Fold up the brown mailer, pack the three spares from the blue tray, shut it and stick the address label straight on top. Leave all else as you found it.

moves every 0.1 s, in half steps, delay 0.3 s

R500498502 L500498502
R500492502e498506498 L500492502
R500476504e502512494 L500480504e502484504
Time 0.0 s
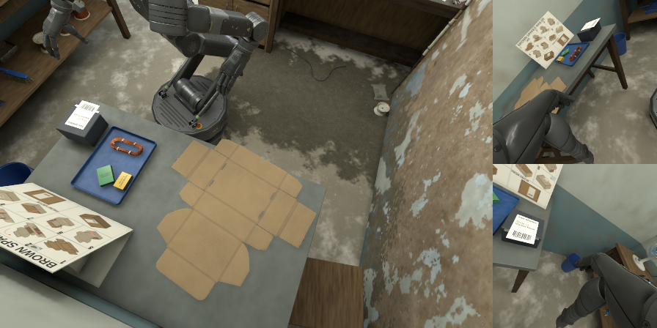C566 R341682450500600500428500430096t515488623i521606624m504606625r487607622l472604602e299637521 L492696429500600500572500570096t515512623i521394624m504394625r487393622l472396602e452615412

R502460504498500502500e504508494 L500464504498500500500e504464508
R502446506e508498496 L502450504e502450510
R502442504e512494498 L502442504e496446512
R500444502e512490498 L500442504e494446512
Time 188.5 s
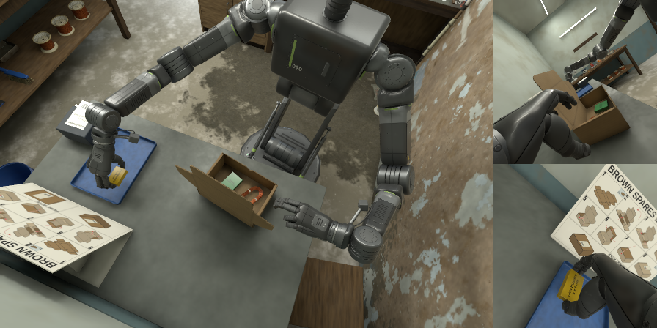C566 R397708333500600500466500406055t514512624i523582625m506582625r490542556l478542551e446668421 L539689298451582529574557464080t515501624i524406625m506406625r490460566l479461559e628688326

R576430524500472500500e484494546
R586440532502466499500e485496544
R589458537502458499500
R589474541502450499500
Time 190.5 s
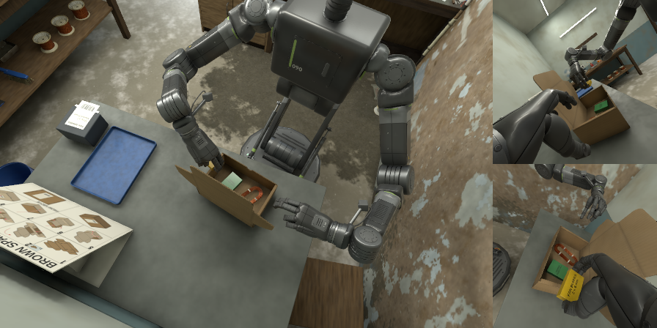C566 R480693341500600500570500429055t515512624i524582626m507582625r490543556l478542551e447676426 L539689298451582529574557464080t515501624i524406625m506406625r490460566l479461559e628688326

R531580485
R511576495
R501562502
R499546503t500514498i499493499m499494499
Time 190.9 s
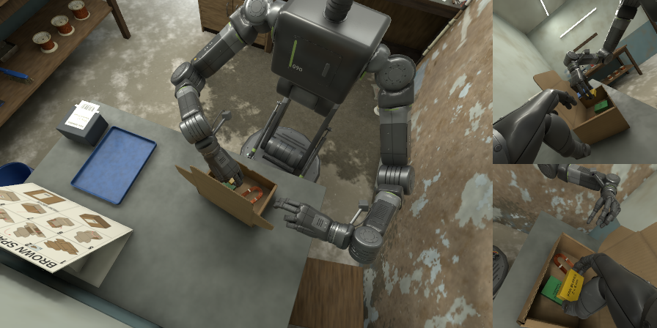C566 R494703332500600500574500433055t516512624i524582626m507582625r490543556l478542551e455680415 L539689298451582529574557464080t515501624i524406625m506406625r490460566l479461559e628688326

R499526503500500500500t500505500i500498500m500498500
Rt500499500i500501500m500501500
Rt500499500i500501500m500501500
Rt500498500i500502500m500502500
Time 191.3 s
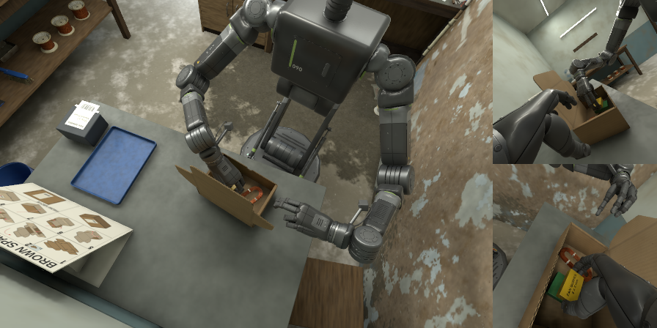C566 R494715331500600500574500433055t516512624i524583625m506582625r490543556l478542551e458686418 L539689298451582529574557464080t515501624i524406625m506406625r490460566l479461559e628688326

Rt500498500i500502500m500502500
Rt500494500i500505500m500505500r500499501l500499501
Rt499490500i500509500m500509500r500500503
Rt499492500i500507500m500507500r500499504l501498505
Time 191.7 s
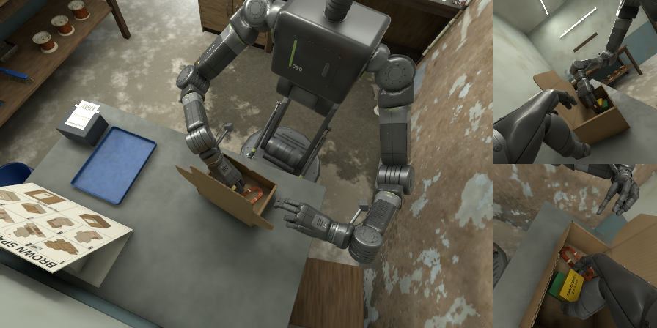C566 R494715331500600500575500433060t516510625i524585626m506584625r490543556l478542551e458686418 L539689298451582529574557464080t515501624i524406625m506406625r490460566l479461559e628688326

Rr500497504l501499503
Rr500498506l501499506
Rr500500504
Rr500500504l500499504
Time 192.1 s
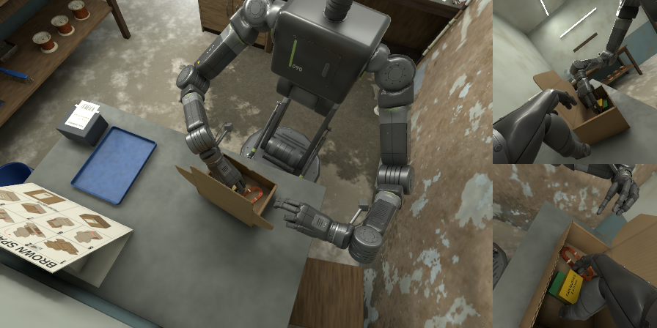C566 R494715331500600500574500433077t515501625i524593626m506593625r490542559l478540554e458686418 L539689298451582529574557464080t515501624i524406625m506406625r490460566l479461559e628688326

Rr500500502l500500502
hold
Rr500500501
hold
hold
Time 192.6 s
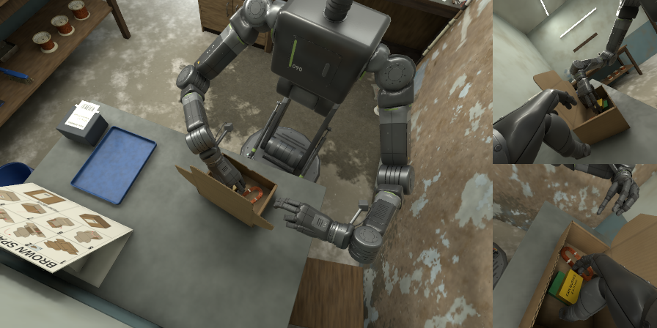C566 R494715331500600500574500433078t515500625i524593626m506593625r490540566l478539560e458686418 L539689298451582529574557464080t515501624i524406625m506406625r490460566l479461559e628688326

hold
R498498501
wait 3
R501492502 L499492503
R501478502e501478502 L499476503e488490507
R499460503e506460501 L502458503e480476513
R499448503498500501500e508452502 L502448503e476464515
R500452504e510456501 L499452503500500500500e479464511
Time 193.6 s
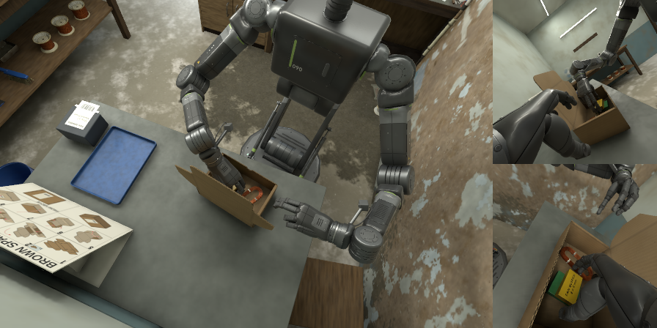C566 R494715331500600500574500433078t515500625i524593626m506593625r490540566l478539560e458686418 L539688298451582529574557464080t515501624i524406625m506406625r490460566l479461559e628688326

R501458502500500500500e510460501 L498458501e480464510
R500474500e510470501 L498476501e485474510
Re507488500 Le488490507
R499500503
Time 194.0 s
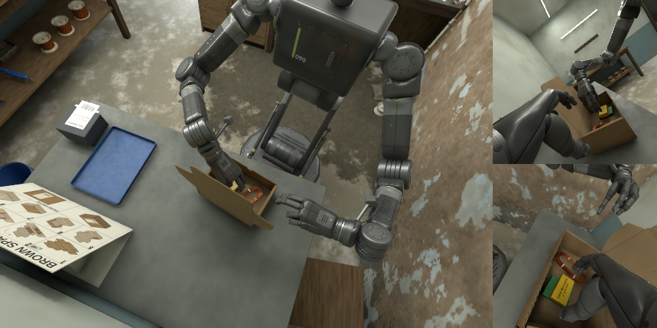C566 R494705331500600500574500433078t515500625i524593626m506593625r490540566l478539560e459677418 L539678298451582529574557464080t515501624i524406625m506406625r490460566l479461559e624682328

hold
hold
hold
R496462505 L496490498506498501500m500499500
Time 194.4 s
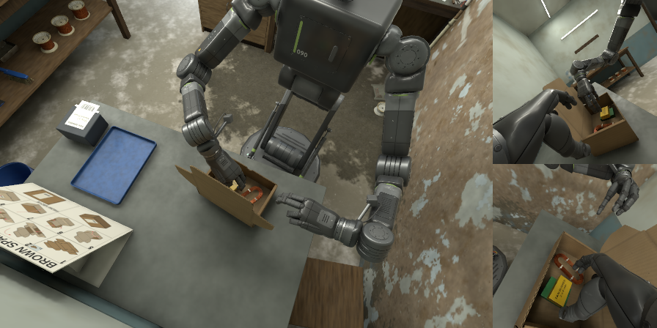C566 R494703331500600500574500433078t515500625i524593626m506593625r490540566l478539560e461674418 L539677298451582529574557464080t515501624i524406625m506406625r490460566l479461559e621679330

R491428508499500498500t500499500i500501500m500502500 L489486493512498504500
R475414513496502486500 L484482489516496507500
R459424521491506470500 L483480487519494507500
R442438529486508459500 L482476486520494509500
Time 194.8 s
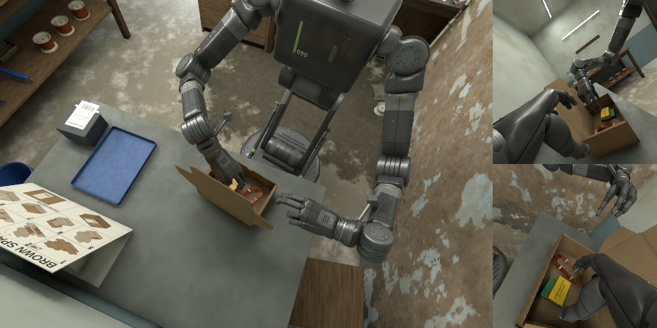C566 R494699332500600500574500433078t515500625i524593626m506593625r490540566l478539560e460673418 L538676298450581531574558466080t515501624i524406625m506406625r490460566l479461559e621678330

R435446536484508451500 L477476486520494509500
R429450537483510450500 L477478486520494509500
R427452538482510448500 L479478485521494508500
R426454536482510448500 L481478484521494508500
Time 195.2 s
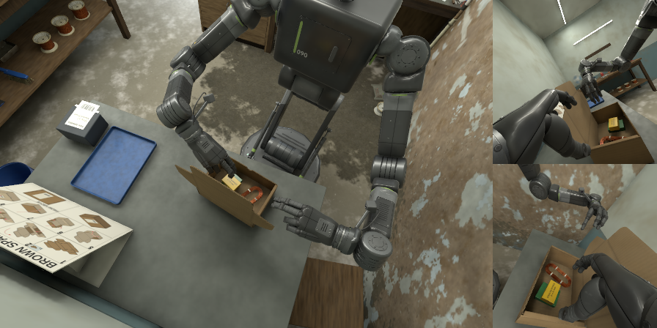C566 R485684336521597492569479431080t515499625i524594626m506595625r490540566l478539560e455670424 L534671295444573539571566477081t515501624i524406625m506405625r490460566l479461559e616678328

R428456533482510448500 L481476484521494508500
R434458520483510450500 L481476484521494511500
R442460501483508449500 L481478484521494511500
R451458467484508456500 L481480484521494508500
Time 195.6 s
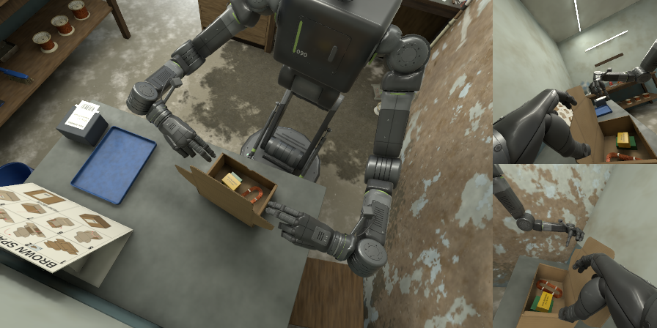C566 R471674342553581477551448432080t515499625i524594626m506595625r490540566l478539560e454674435 L530667292439563547568573490081t515501624i524406625m506405625r490460566l479461559e611677327

R459458434486508462500 L481478484521494508500
R472462421490506469500 L483480484519494507500
R483470428492504476500 L485482488517496508500
R494482457 L491486494
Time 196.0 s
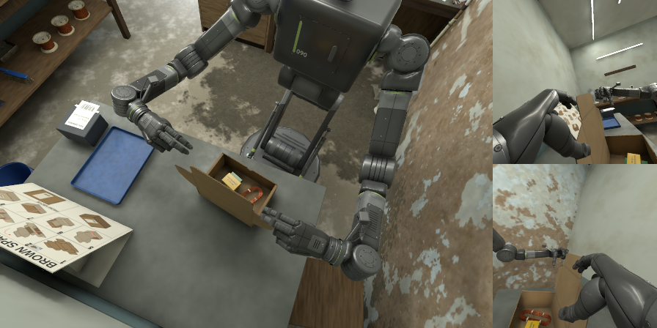C566 R460664339575556465525426437080t515499625i524594626m506595625r490540566l478539560e457676433 L525662288433551554563577505081t515501624i524406625m506405625r490460566l479461559e606675327

L498492501504498502500
hold
R502498503500500500500
hold
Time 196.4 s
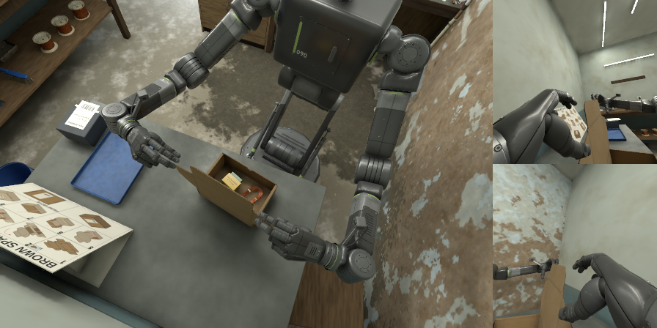C566 R457659327581543461513421440080t515499625i524594626m506595625r490540566l478539560e459672418 L522659286430543557560579514081t515501624i524406625m506405625r490460566l479461559e602675327

hold
R522502486 L478504514
R544508473 L456508527
R558512464 L443512538
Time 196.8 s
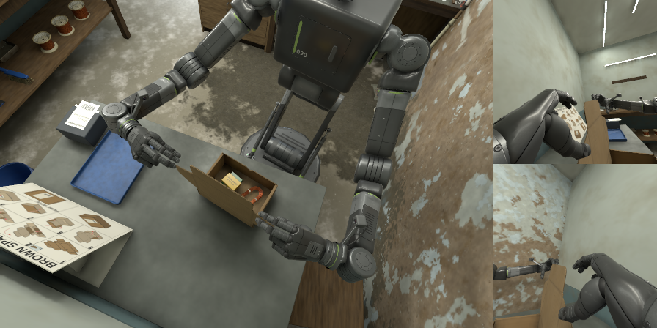C566 R457659327581543461513421440080t515499625i524594626m506595625r490540566l478539560e459672418 L522659286429543556560579515081t515501624i524406625m506405625r490460566l479461559e603675327

R558512464 L443512538
R551510468e519512488 L448510534
R542506476498502501500t500502500i500498500m500498500e515508490 L459506525498500501500t500498500i500502500m500503500
R525502487490500506500t500504500i499499500e509504492 L477502516489500505500t500494501
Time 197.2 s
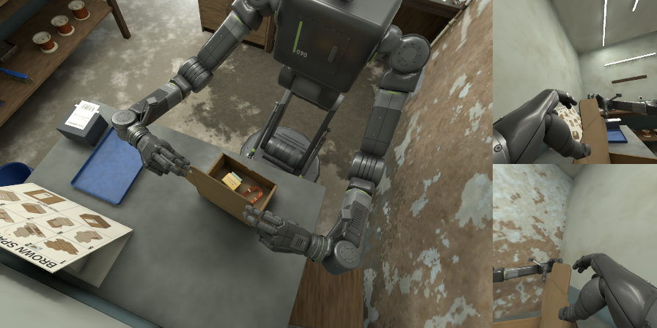C566 R465661321581543461513421440080t515499625i524594626m506595625r490540566l478539560e462674416 L513661291430543556560579514081t515501624i524406625m506405625r490460566l479461559e599677329

R512498497482500513500t500513501i499495501m500493500r500500498l501500498e506500491 L494498509480500510500t500498500m500502500
R504496502478498518500t500502500i500499500m500498500r500500499l501500500 L502498503474502511500
R503494505478498518500t500506500i500496500m500496500r500500498l500500498 L503496505474502511500t500501500
R508496514476500518500t500494499i500501499m500502500r500500501l500500501 L508496514473502514500
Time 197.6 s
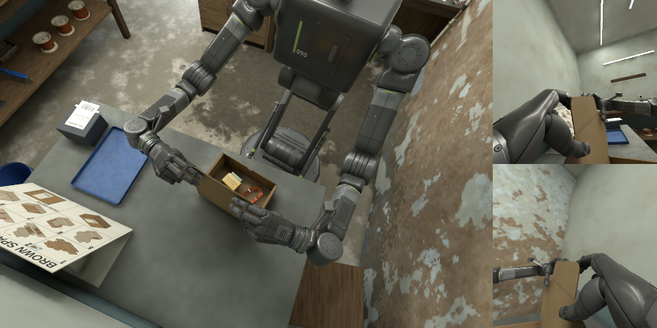C566 R472663317580544459515419443076t515502625i524593626m506593625r490540566l478539560e466676413 L506663296429544554558581510075t515498625i524408625m506408625r490460566l479461559e594678332

R515498524476500518500 L515498524475500516500e521516508
R518498529475500516500t499494499i501503499 L520498528475500516500e532518506
R519498531473500517500i501501500 L521498530473500517500e529518508
R520500528471500518500 L520500528471502518500t499495500i500503500m500503500r500500499
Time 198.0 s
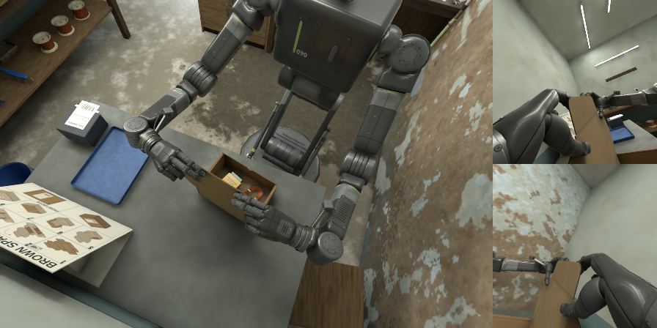C566 R473663318574546452526414457070t516505625i523590626m506590625r490540565l479539559e466676413 L506663297425547547550586494076t516499624i524408625m506408625r490460566l479461559e594679332

R517502527472498520500t498499500 L517502527471502518500t499490500i500505500m500505500r500500497l500500498
R517504527472498520500t498500500 L517502527471500518500t499486501i500507501m500507500l501500497
R517504527470500521500t498503500i500498500m500498500 L517504527468500517500t499487500i500508501m500506500r500500497
R518506524469500522500t499508501i500497501m500497500 L516506525465502519500t498494500i501505500m500503500r500500497l501499497
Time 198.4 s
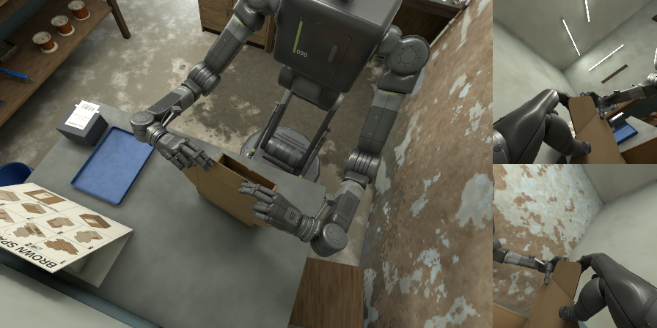C566 R476663323568545443537411474076t516501624i524592625m506591625r490540566l479539559e468681418 L510663302419546538540589477074t517497625i523409625m506409625r490460566l479461559e600683335

R516508523467500523500t499516500i500493500m500493499r500500497l500500497 L515508524463502520500t497500500i501502500m500499500r500500497
R515510521466500526500t499520499i500491500m500492499 L514510522463500520500t497504500r500500497l500500498
R514510519466500526500t499519498i500489500m500491499r500500497l501500497 L513512520462500519500i501500500m500498500l500500499
R512510516468500525500t499511499i500490500m500493500r500500497l501501498 L511510517464500518500t497505499r500499501l500500501
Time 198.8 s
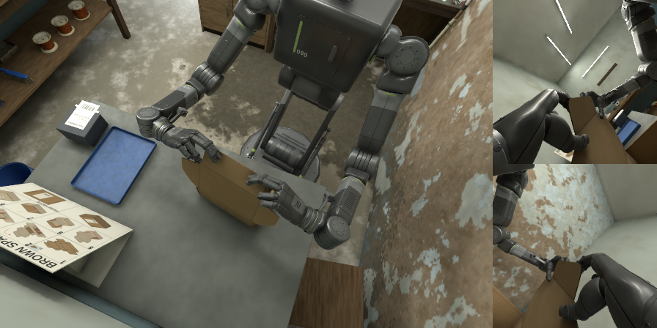C566 R479664328562542433551414493070t517505625i523591626m506589625r490540566l479539559e471685422 L513664307413542527528586457057t518487625i523413626m506415625r490460561l479460555e602687339

R510510513472500522500t498500500i500495500m500498500l501501498e505508511 L508510514466500517500t496506499r500500502l500500502
R507510512472502522500t498493501i501499500m500503501r500500497l500500498e503506512 L506510510467498516500t496507499r499499505
R506514510473502521500t499491501l500500498 L505514508469498515500t496507500i501500500m500499500l500500502
R506530510482500513500t499490501i501502500m500504501r500501500l501500500 L506528510480500510500t495510500i501498500m500497500r500499503
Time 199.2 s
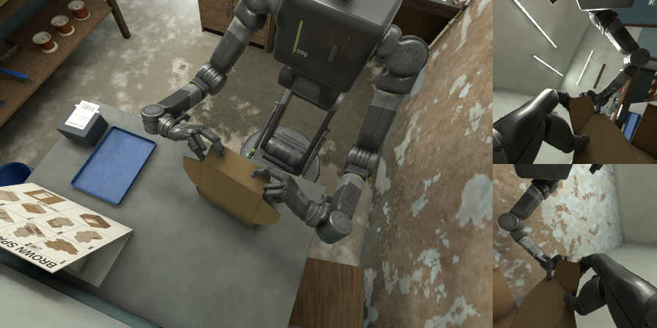C566 R482666331554536424565424511041t517524623i523583626m506579624r490540562l479540556e474688424 L515666311408536517518575437059t519487625i523413626m506413625r491460560l479460555e603690342

R505544508t499488500i501504500m500505500r500500502l500499503 L507544507t494510500i502497500r500500502l500500502
R501548502t499488500i501505500m500506500r500501505 L503548501t494509499
R497542495m500505500 L496544493t495506499l500500502
R494536487i501501500r500501503l500500502 L491538489t499502500i500501500m500501500l500501501
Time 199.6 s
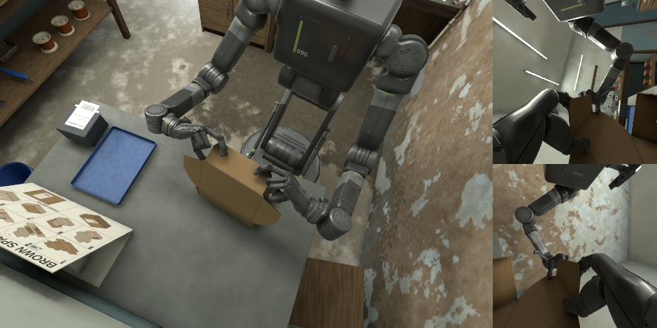C566 R483671333550529418573435521054t516515625i523585625m506583625r490541560l479540554e475690427 L516670312405530510512565425066t517493625i523411625m506412625r490459565l479460557e605692345

R494528487r500500502 L490528487t501493500i500504500m500503500r500500499e504494488
R500494496t500499500i501499500l500500502 L497494495t502486501i499507501m500506500r500500497l501500498
R500458504r500499501 L504460500t501492501i500505501m500503500
R478430499 L509432480t501503500i500502500m500498500r500500501l501500501
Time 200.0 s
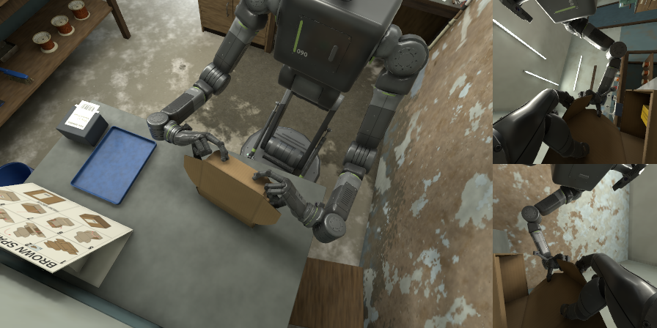C566 R482679332550529419573435521069t515505624i523591625m506589625r490541565l478539558e477691427 L516679311405530511512565425074t513498624i524408625m506411625r490460566l478461559e604693347

R451424493i500499500 L515424453l500500502
R432444512 L541442444t500506499
R429470537502500503500t499502500i500497500m500497500 L566470452499500498500t500500499i501500500m500503500
R432486547510496513500t499508500i500492500m500492500 L572486457493506485500t499493500m500510500
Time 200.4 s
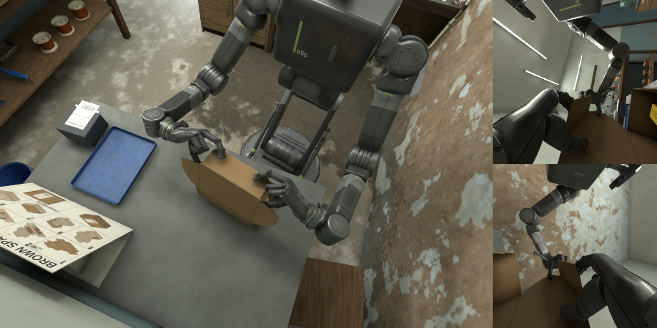C566 R479670331550530419573435521070t515505624i524589625m506589625r490540566l478539559e475690425 L516670308405530510512565425065t515491625i523410625m506413625r490460565l479461558e605691343

R436488537520488525500t500512500i500488500m500488500e435440505 L563488458487512471500t499488500m500512500
R438490525530484533500t500511500i500489500m500490500 L549490453482516459500t500494500i500504500m500501500
R440496514535482537500i499496500m500496499r500500499l501500499 L536496452480518453500t501487499i499511500m500503499r500500498l500500498
R449502501537480541500t500499500m500500499r499500500l501500500e445402464 L522500456478520450500t500499500i500505500m500501500r500500501l501500500e494404433
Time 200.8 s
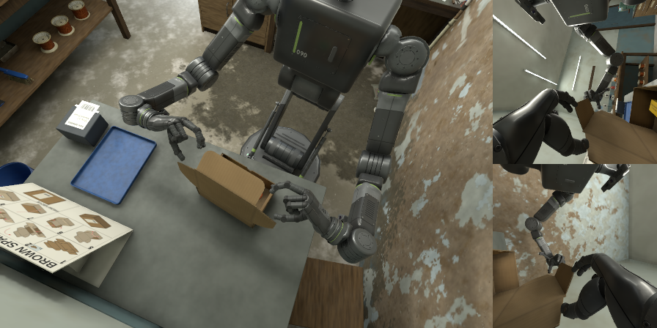C566 R464665338550536421576438520059t515509625i524584625m506584625r490540566l478539559e466683425 L528665297408537512515561422061t515490624i524410625m506418625r490460566l479461559e609684335

R461508491535480542500t500499500m500501500e454396460 L510508463478518450500i500505500r500500501l500500501e485402441
R477518479533482538500i500501500l500500501e474408450 L493520469480516453500t499500500m500501500r500500501l500500501e464412457
R491526470528486534500e498428440 L477526479482516459500t500502500i500504500e444426471
R500520477518492522500r501500500e506460456 L479518489489510474500
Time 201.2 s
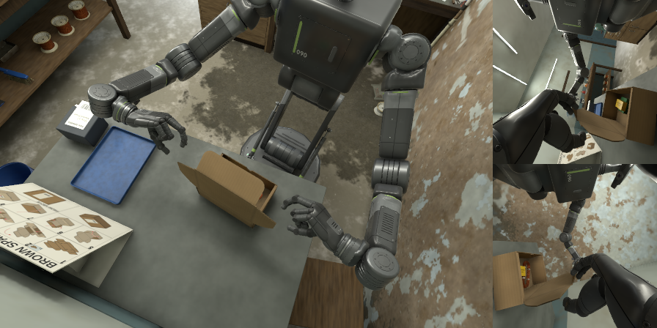C566 R453666340546566440588456518046t515516625i523577625m506577625r490540566l479539559e453665420 L535666288427566515521544413046t515481624i524418625m506422625r490460565l479461559e611667321

L492504498
hold
hold
hold
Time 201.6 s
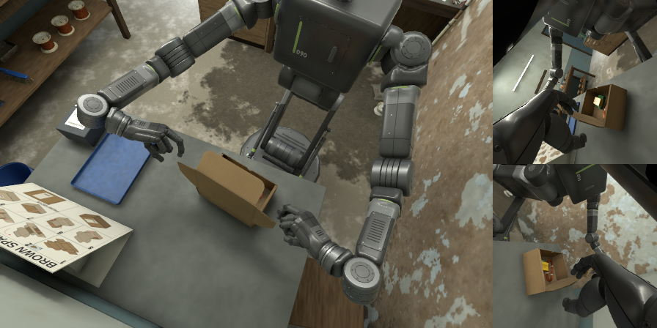C566 R450672335536583457593470520047t515516625i523578625m506578625r490540566l479539560e450650411 L532671283446583514522530407047t515483624i524422625m506422625r490460566l478461560e602653314

hold
hold
R503498501
hold
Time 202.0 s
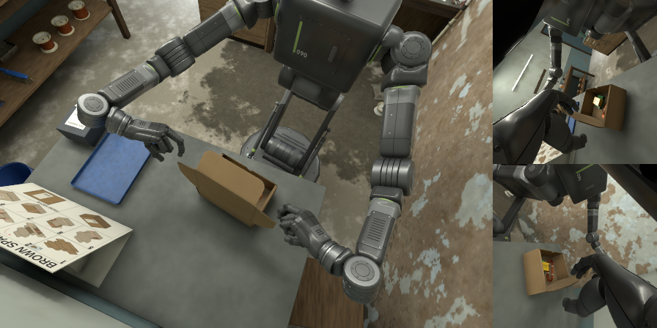C566 R450671336535583456593470520047t515516625i523578625m506578625r490540566l479539560e450650411 L533671284446583513522529407047t515484624i524422625m506422625r490460566l478461560e603653314

hold
R503498501
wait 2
R521502492498500501500 L482504513498500501500
R541508479 L466508526497500502500
R551512473497500502500 L456512532
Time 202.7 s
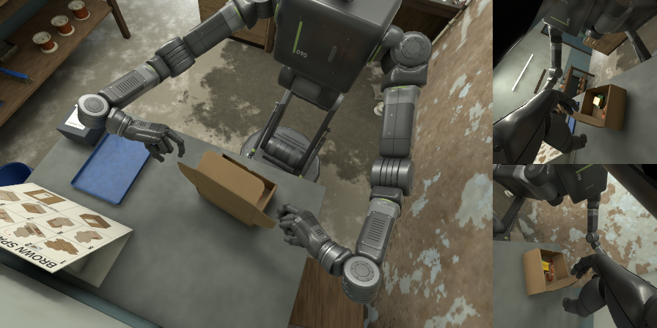C566 R450671335536583456593470520047t515516625i523578625m506578625r490540566l479539560e450650410 L532671284446583513522530407047t515484624i524422625m506422625r490460566l478461560e603653314

R550512474497500502500 L458510531497500502500
R543510478497500502500 L463510528
R534506483500500500500t500502500i500498500m500498500 L472506522501500502500t500498500i500503500m500502500
R518500491509504488500t500506500 L484500512515496498500t500497500i500502500m500501500
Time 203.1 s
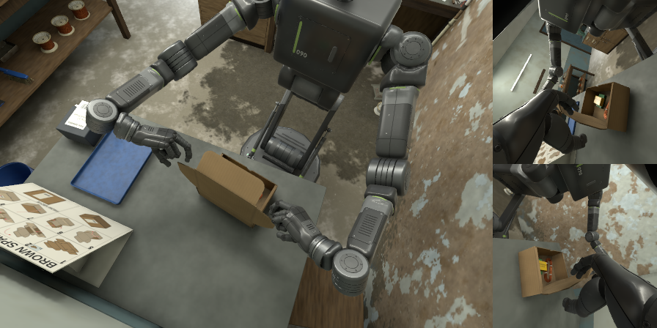C566 R456673331535582455594471520047t515516625i523578625m506578625r490540566l479539560e452653410 L527673287445583512522528407047t515484624i524422625m506422625r490460566l478461560e601656315

R506496499521510473500t500502500 L496496505531490493500t501489499i499505500m500504500r500500498l501500498
R498494501527512467500t500506499i500497500m500497500 L503494498541488491500t500498500i500501500m500501500r500501500l501500500
R499494503525514468500t500499500i501500500m500500501 L504494500541486491500t500493499i500505499m500504499r500500498l500500499
R505498508514528473500i500499500m500499500 L507498507531472500500t499504501i500499500m500500501r500500501l500500501
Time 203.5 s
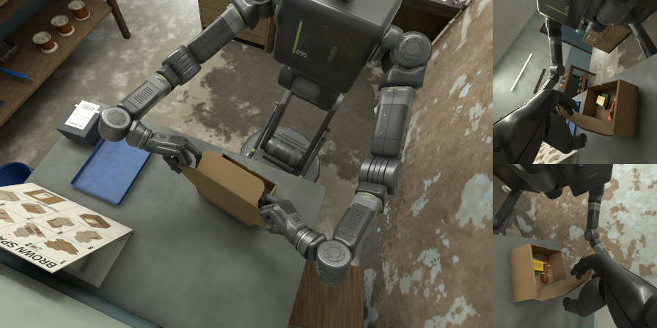C566 R463675328536582456593469519043t515518625i523576625m506576625r490540566l479539560e455656408 L520675292445582514523531408044t515483624i524424625m506424625r490460566l478461560e597658317

R509504518502544477500t500499500i500499500m500499500 L512504516520458509500t500503500i500500501
R516506525495554484500e493592617 L515506524512446511500t500504501i500499501m500500501
R522506524493560488500m500498500e504586627 L511506529507440512500t501501500i500501500m500502500
R526510519486564490500t502505500i500498500e520582627 L507510531503434517500t502499500m500503499
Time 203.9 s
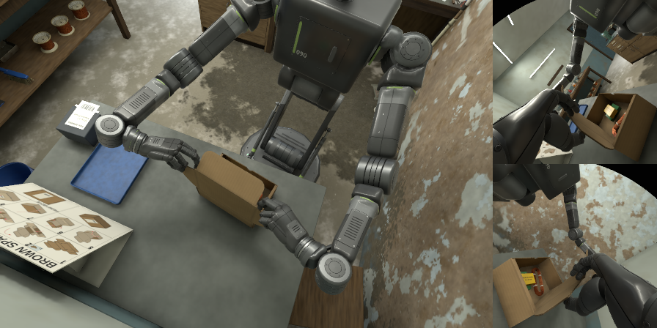C566 R464674328549579463585447501040t515520624i524575625m506575626r490540566l479539560e456658407 L520674292446579529535553423035t515477624i523427625m506426625r490460565l479461559e597659318

R527512514482566490500t503511498i500495499m499495498r500500497l500500498 L503514531501434521500t503497500i500502499
R531514512476558491500t504518496i499492498m499492497l501500497 L500514531497442525500t503494499i500503499m500503499e568576594
R532512510471548495500t504520495i499491498m499490497r500500497 L500512531492452529500t504486498i500507499m499507499r500500498l500500498e546566594
R539510509469530503500t504513498i500496500m500493499r500500497l501501497 L496510535485470526500t504479495i499510498m499510497r500500497l501500497e526552583
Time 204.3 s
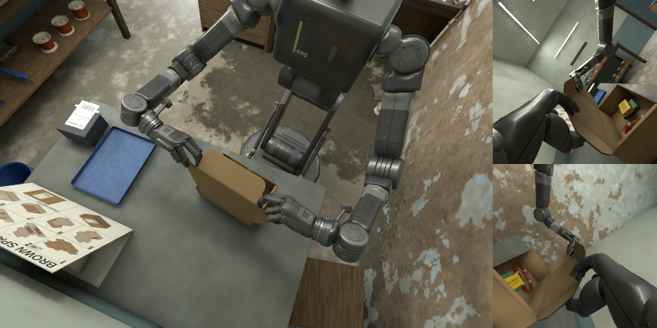C566 R466676331537572441574439471039t512520624i523573625m507573625r490540566l479539560e457675432 L522675296431572508558561446040t512481624i523427626m507425626r490460566l479461559e616679330

R542508507472510512500i500498500m500494499 L492508540478490521500t504479495i499509498m499510497e505538561
R548508498479488520500t504513497i500496499m500492498r499500497l500500498 L480508543474512511500t504482495i499508498m500508497r500500497l501499497
R550510490487472525500i499495499r499500497l500500498 L470510542472528501500m500506499r500500497
R538506488493474519500t503511497i500494499m500494499l500500498 L473504529480526498500t503489497i500505500m500505500l500500498
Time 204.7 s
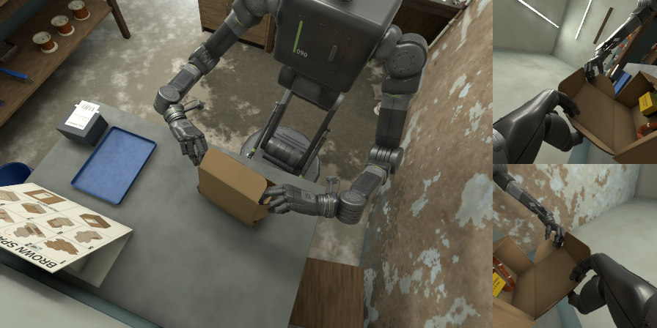C566 R471678333515558420560430460019t513533622i523564624m506568624r491540562l479539556e467688449 L522678301422559480562569463025t513472623i523434624m506431624r490460564l479461558e626693348

Rt502503499i500498500m500498500r500501498l500501498 L485502514490514499500t502495500i500501501m500502501r500500497l500500498
R513500499499494503500t502500501i501500501m500502502 Lt502498501i500500501m500498502
Rt503499501i500501501m500504502r500502501l500500501 Lt502502501i501498501m500495502r500499499l500499499
Rr500501502l500500502 Ll500500501
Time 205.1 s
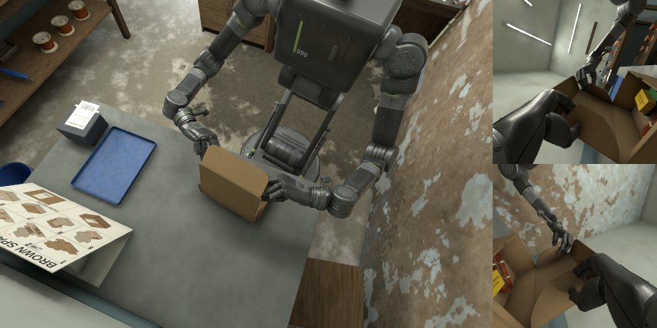C566 R479679332517552416573436475009t513537622i523562624m506560622r490540559l479540554e470691447 L518679308417553480554564445009t514464621i522440623m506440622r490460561l479460555e623694349

Rr500500503 Lr500499502l500500502
Rt501504500i500498500m500498500l501500502 Lt502496500i500503500m500502500
hold
hold
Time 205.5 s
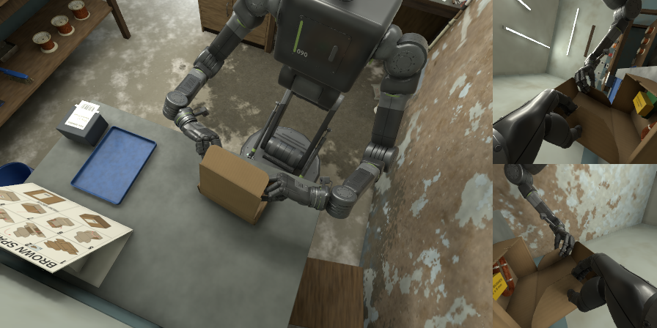C566 R481679332518552417574437477015t514533623i523563625m506563624r490542559l478540554e470690446 L517679309417552481553564443015t513467623i523438625m506437624r490459559l479460553e623694349

R504506510491496508500 L506506510489500505500r500500501
R504512518482494513500 L513512518478500509500
R506516525477492516500t501503499i500498499 L518514522474502511500
R505516527477492519500t501504499i500496499m500498500 L518516522472502512500t502495499i500503499m500502500
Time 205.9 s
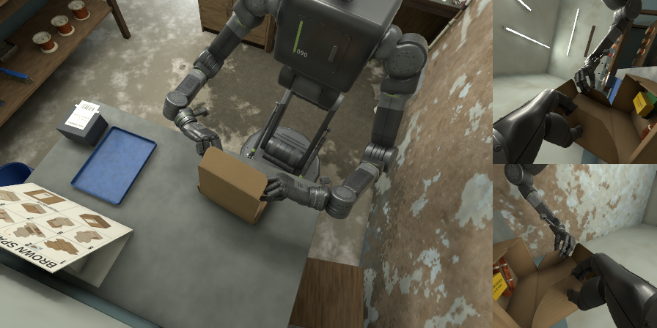C566 R481679332519552417574437477013t514534624i523563625m506561624r490541561l479540556e470690446 L517679309417552482552564443014t513467624i524439625m506439624r490459561l478460555e623694349

R510524531477492524500 L519524526469504510500
R514534534479494527500t501504499i500498500 L520532532465506505500
R516542533480492529500t501504499 L522540531464508503500t502496499r499500499
R512544530483490529500i500498500m500499500 L521542527466510502500i499502500
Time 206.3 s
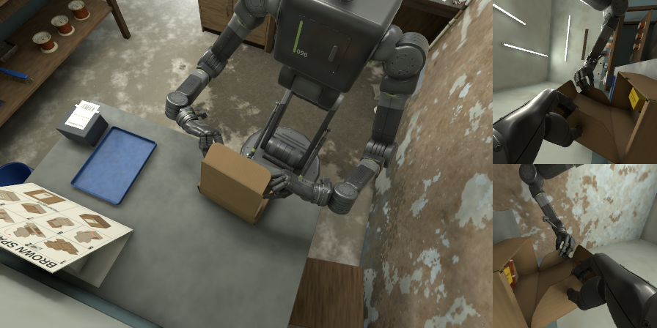C566 R481682336517542411581443489011t515535623i523561625m506560624r490541561l479540556e474693450 L520681312413542474548557434012t514466624i524441625m506439624r490459562l478460555e626697355

R507546526486490530500r500500499l500500499 L522544520467512499500
R502542522488490526500t501503500i500498500m500498500 L518540514470510497500t501498500m500501500
R500526512492494517500t500497502i500499501m500499501r500499505l500499504 L511526507482506497500t500506502i501498501m501498501r500500502l501501502
Rt500499502i500497501m500497501 Lt499501502i501502501m501503501r500501505l501501504
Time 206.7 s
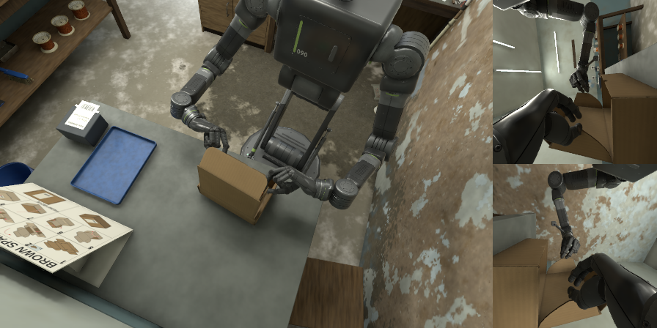C566 R484689343515533407591459500005t515539623i523559625m506559624r490541561l479540556e479696456 L525689318411533469543541420006t515462623i523442624m506441624r490459561l478460555e630699362

R500500500t499500502i500497501m500496501 Lt499499502m500503501
Rt500504500i500495500m500495500 Lt500496500i500505500m500504500
Rt500505500i500494500m500495500 Lt500494500i500506500m500505500l500500501
Rt500507498i500495499m500497499r500500499 Lt500495500m500505500
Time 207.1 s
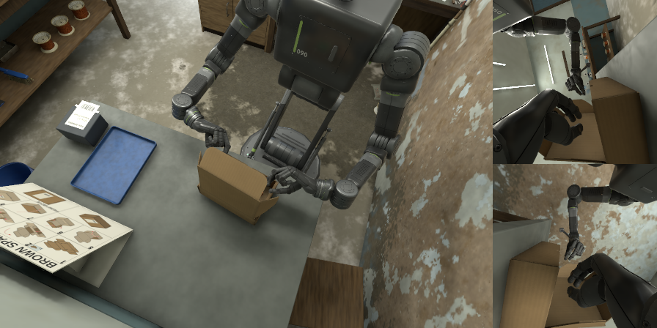C566 R484695346515529405595471506004t515538624i523557626m506557625r490540565l479539558e480696458 L527694320410529469539529413009t515465624i524442625m507440625r490460563l479461557e632699364

R499500498t501512496i499493497m500494497r500500497l500500498 L499500498t500496500m500505500
R499502498t501514495i498492497m499493497l501500497 L500502496t501494498i499504499m500502499
Rt501507498i499498499m500497499r500500497 Lt501489496i498506498m499504498r500500497l500500498
Rt501504499i500501500m500499500r500500497l501501498 Lt501491497i499505498l501500497
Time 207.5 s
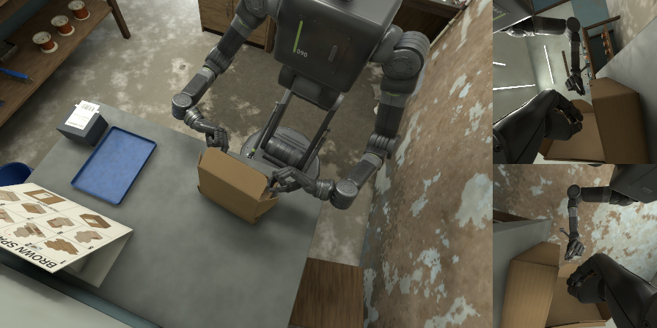C566 R484695346515529405595471506000t515542625i524552626m506552626r490540566l479539559e480696458 L527694320410530469539529413000t515459625i524448626m507447625r490460566l479461559e632699364

Rt501503499r500501498l500501498 Lt500496499i499502499m500501499r500500497
R500498500i501501500l500500499 Lr500500497l501499497
Rt500504499r500500501l500500501 Li499502499m500501499r500499498
Lr500499498l500499499
